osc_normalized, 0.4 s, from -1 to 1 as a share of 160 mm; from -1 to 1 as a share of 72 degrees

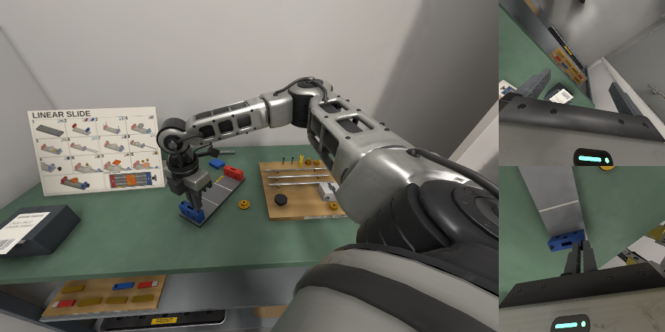R 437 -165 87, -1 -1 -100, -96 -28 2, 7. L 420 262 301, 0 0 -100, 0 100 0, 110. Base. Head -43 36. Camera 104 -60 447, 59 -55 -59, -68 -73 0

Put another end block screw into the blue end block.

[-0.002, -0.001, -0.068, 0.000, 0.000, 0.000, 1.00, 0.000, 0.000, 0.000, 0.000, 0.000, 0.000, -1.00, 0.000, 0.000, 0.000, 0.000, 0.000]
